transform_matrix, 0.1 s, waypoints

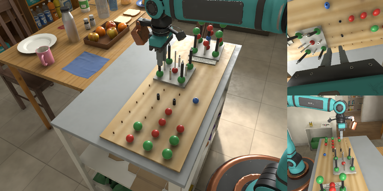R 594 -141 189, 0 -1 -100, -1 100 -1, 23. Camera 288 502 689, 39 -61 -69, -88 -47 -7
matrix: -1.000 -0.007 0.000 0.594 -0.007 1.000 -0.008 -0.141 0.000 -0.008 -1.000 0.189; gripper: 0.023

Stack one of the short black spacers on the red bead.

matrix: -1.000 -0.014 -0.001 0.591 -0.014 1.000 -0.003 -0.114 0.001 -0.003 -1.000 0.154
